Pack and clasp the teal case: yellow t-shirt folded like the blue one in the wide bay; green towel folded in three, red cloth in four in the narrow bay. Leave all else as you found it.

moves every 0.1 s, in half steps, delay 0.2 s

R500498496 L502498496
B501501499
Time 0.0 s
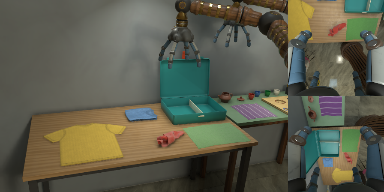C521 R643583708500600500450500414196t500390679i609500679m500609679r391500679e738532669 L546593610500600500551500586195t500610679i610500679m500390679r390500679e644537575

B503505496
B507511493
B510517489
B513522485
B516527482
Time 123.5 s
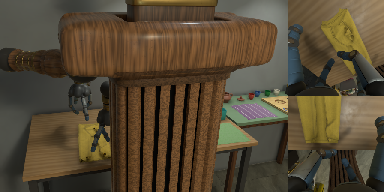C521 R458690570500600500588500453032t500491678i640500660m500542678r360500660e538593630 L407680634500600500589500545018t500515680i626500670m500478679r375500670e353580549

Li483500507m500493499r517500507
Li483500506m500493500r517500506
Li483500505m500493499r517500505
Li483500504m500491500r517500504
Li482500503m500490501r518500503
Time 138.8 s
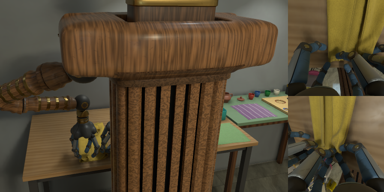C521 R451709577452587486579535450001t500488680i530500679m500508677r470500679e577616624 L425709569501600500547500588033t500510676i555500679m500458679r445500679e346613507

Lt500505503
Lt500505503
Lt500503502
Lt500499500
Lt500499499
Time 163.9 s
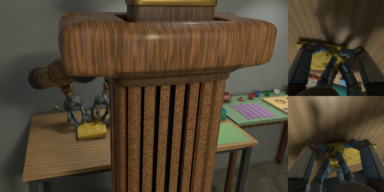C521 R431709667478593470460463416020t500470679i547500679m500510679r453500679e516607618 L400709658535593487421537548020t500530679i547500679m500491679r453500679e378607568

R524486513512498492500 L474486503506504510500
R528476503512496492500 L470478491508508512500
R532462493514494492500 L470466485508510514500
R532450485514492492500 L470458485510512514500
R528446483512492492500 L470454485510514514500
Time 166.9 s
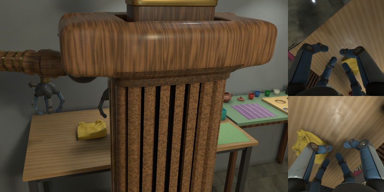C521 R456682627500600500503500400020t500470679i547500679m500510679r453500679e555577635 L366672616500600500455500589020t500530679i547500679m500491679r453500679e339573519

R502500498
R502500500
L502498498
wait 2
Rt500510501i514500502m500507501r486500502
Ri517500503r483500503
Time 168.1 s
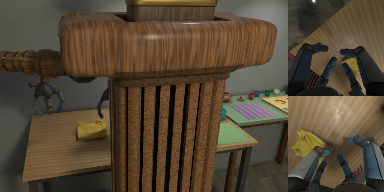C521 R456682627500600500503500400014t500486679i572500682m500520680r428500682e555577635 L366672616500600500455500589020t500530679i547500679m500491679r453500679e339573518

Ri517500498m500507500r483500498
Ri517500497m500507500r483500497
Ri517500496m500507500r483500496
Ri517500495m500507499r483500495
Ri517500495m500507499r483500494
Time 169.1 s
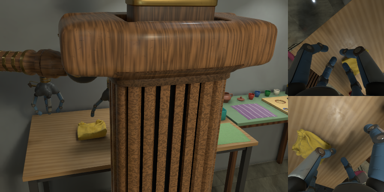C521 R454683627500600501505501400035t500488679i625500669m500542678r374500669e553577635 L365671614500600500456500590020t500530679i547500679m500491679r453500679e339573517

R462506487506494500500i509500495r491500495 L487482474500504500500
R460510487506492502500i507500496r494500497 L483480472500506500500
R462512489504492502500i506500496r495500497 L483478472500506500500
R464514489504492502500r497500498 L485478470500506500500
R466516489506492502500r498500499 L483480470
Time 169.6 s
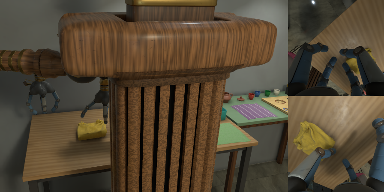C521 R444685624499600504511504401040t500488679i638500662m500547679r362500662e542579633 L360667608500600500460500592020t500530679i547500679m500491679r453500679e337569509

R468516489506492502500 L483480472500504500500
R470516493504492502500 L483480472500506500500
R472518495506492500500 L483480470498506500500
R472520495506494500500 L483478470498506500500
R474524499506496502500 L483478472500506500500
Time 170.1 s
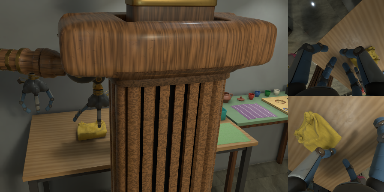C521 R433691622499600509519510402040t500488679i638500661m500548679r360500661e532582630 L354662599500600500465500594020t500530679i547500679m500491679r453500679e335565500

R476528501508496502500 L483478472500504500500e499496476
R476530505508496502500 L483480472500504502500e499500478
R478530505506496502500 L487482474500506500500e499496478
R484526508506498502500 L487482476e499494480
R490526504506498502500e484524490 L491488480500502500500
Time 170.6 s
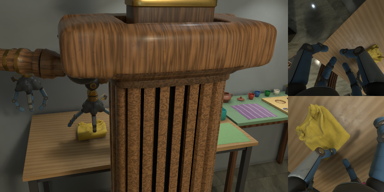C521 R426698624497599514522515404040t500488679i638500661m500548679r360500661e524586627 L350657593500600500469500595020t500530679i547500679m500491679r453500679e335562491

R492514506 L494490486500502502500
R498508502 L500494494
hold
L502498498
hold
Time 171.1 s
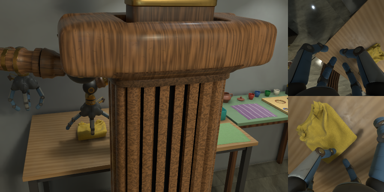C521 R424703625496599517523517404040t500488679i638500661m500548679r360500661e522589626 L348655590500600500471500596020t500530679i547500679m500491679r453500679e335561488

hold
hold
R502504498
R502512500498500500500
R504518500
R504522500496500500500
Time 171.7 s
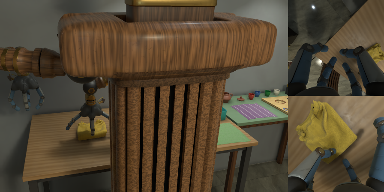C521 R424704625496599516523517404040t500488679i638500661m500548679r360500661e521590625 L348655589500600500471500596020t500530679i547500679m500491679r453500679e335561488

R504522500496500500500
R504522502496500500500
R504524502496500500500
R502522500496500500500
R502518502
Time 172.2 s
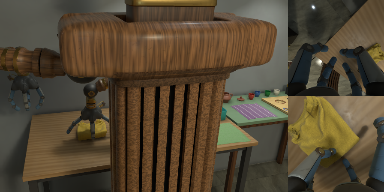C521 R425711625497599512523513404040t500488679i638500661m500548679r360500661e521595624 L348655590500600500471500596020t500530679i547500679m500491679r453500679e335561488

R504514500498500500500
hold
hold
hold
hold
hold
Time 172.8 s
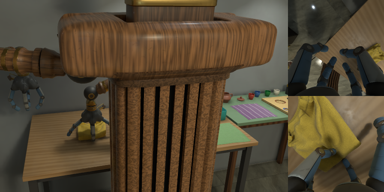C521 R425714626497599511523511403040t500488679i638500661m500547678r360500661e521598623 L348655590500600500471500596020t500530679i547500679m500491679r453500679e335561488

Rm500493501
hold
Rm500493501
Rm500493501
Rm500493501
Rm499493501
Rm499493501
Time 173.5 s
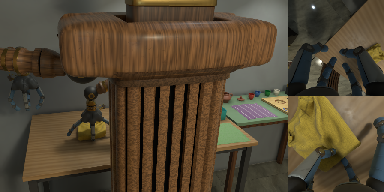C521 R425714625497599510523511403029t500488679i638500661m500537680r360500661e521597623 L348655590500600500471500596020t500530679i547500679m500491679r453500679e335561488

Rm499493500
Rm499493500
Rm500491499
Rm501490497
Rm501493497
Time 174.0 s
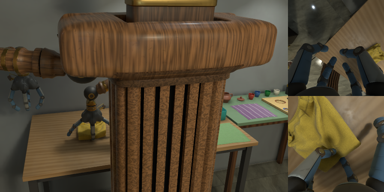C521 R425714626497599510523511403020t500488679i638500661m499527681r360500661e521598623 L348655590500600500471500596020t500530679i547500679m500491679r453500679e335561488

Rm500499498
Rm500502500
hold
Rm500502500
Rt500504499m500493500
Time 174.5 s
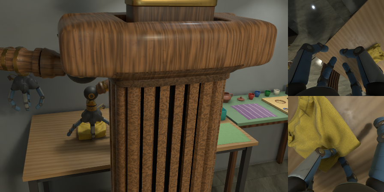C521 R425714626497599511523511403016t500488679i638500661m500524679r360500661e521597623 L348655590500600500471500596020t500530679i547500679m500491679r453500679e335561488

hold
hold
Rm500492498
R502500498m500491497
Rm500490497
Rm500490496
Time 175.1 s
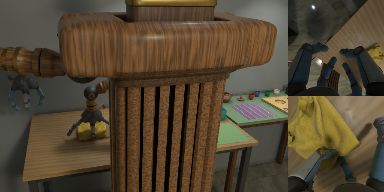C521 R425714626497599511523511403005t500491678i638500661m500515679r360500661e521598623 L348655590500600500471500596020t500530679i547500679m500491679r453500679e335561488

Rm500489495
hold
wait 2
R502494500
R502488502
R502482502
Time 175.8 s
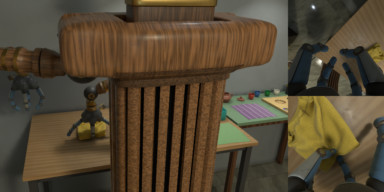C521 R425714625497599511523511403002t500490679i638500661m500511678r360500661e521597623 L348655590500600500471500596020t500530679i547500679m500491679r453500679e335561488

R502476502
R502474504
R502474504
R500474502
R500476500
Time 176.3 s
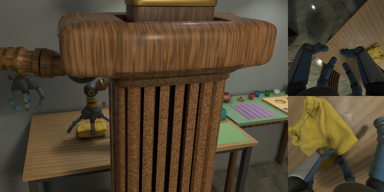C521 R425708627497599511523511403002t500489679i638500661m499511678r360500661e522594625 L348655590500600500471500596020t500530679i547500679m500491679r453500679e335561488

R502480500
R502484502
hold
hold
R504498498
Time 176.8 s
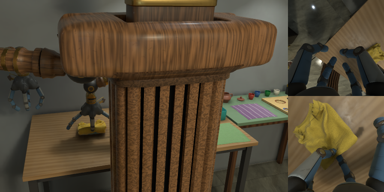C521 R424704627497599511523511403002t500489679i638500661m499511678r360500661e522591626 L348655590500600500471500596020t500530679i547500679m500491679r453500679e335561488

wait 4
R502490502
R500482504
R500474506
R500470508502500500500
R500462510
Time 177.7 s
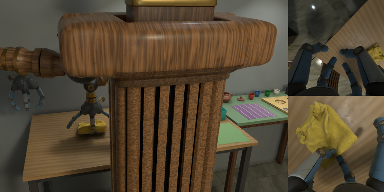C521 R424701628497599511523511403002t500489679i638500661m499511678r360500661e523590626 L348655590500600500471500596020t500530679i547500679m500491679r453500679e335561488

R500456512502500500500
R500452516
R500452516502500500500
R498452518
R497452520504500500500
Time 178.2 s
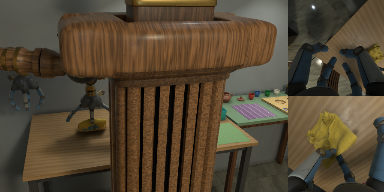C521 R424690632497599512523513404002t500489679i638500661m499511678r360500661e524583628 L348655590500600500471500596020t500530679i547500679m500491679r453500679e335561488

R497452522
R497452522502500502500
R497454524502500502500
R497454526
R497454526502500500500
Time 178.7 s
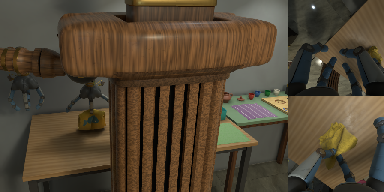C521 R422676639496599515523515404002t500489679i638500661m499511678r360500661e525575629 L348655590500600500471500596020t500530679i547500679m500491679r453500679e335561488

R499456524
R499454520504498500500
R502452516
R506450514502498500500
R508450516500496500500
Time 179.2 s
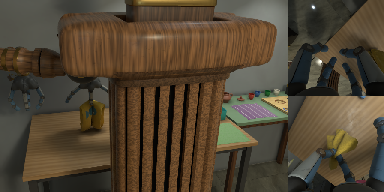C521 R421666645496598517524517405002t500489679i638500661m499510678r360500661e525569629 L348655590500600500471500596020t500530679i547500679m500491679r453500679e335561488

R510452514500494500500
R512450514500494500500
R514450512500494500500
R514454510500496500500
R514460506500496500500
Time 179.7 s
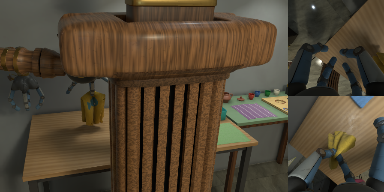C521 R423652650495598517528518406002t500489679i638500661m499510678r360500661e529561630 L348655590500600500471500596020t500530679i547500679m500491679r453500679e335561488

R512466504
R510474504500498500500
R510480504500498500500
R508488500
R504494498
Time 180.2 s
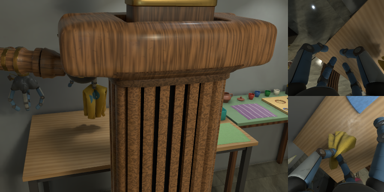C521 R425643652495598517531518407002t500489679i638500661m499510678r360500661e532557631 L348655590500600500471500596020t500530679i547500679m500491679r453500679e335561488

hold
hold
hold
hold
hold
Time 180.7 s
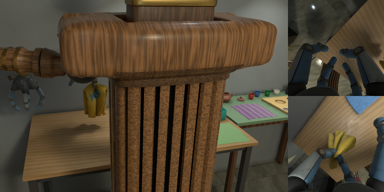C521 R425642652495598517532518407002t500489679i638500661m499510678r360500661e533557631 L348655590500600500471500596020t500530679i547500679m500491679r453500679e335561488

hold
hold
hold
hold
hold
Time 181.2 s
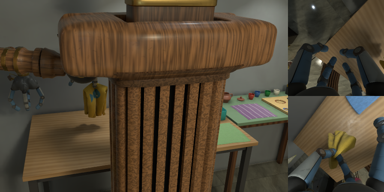C521 R425642652495598517532518407002t500489679i638500661m499510678r360500661e533557631 L348655590500600500471500596020t500530679i547500679m500491679r453500679e335561488

hold
hold
hold
hold
hold
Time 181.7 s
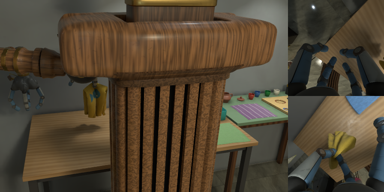C521 R425642652495598517532518407002t500489679i638500661m499510678r360500661e533557631 L348655590500600500471500596020t500530679i547500679m500491679r453500679e335561488

hold
hold
hold
hold
hold
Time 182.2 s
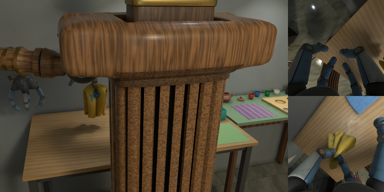C521 R425642652495598517532518407002t500489679i638500661m499510678r360500661e533557631 L348655590500600500471500596020t500530679i547500679m500491679r453500679e335561488

hold
hold
Ri493500506r501500500
Ri488500508r512500509
Ri484500510r514500509
Ri484500509r516500509
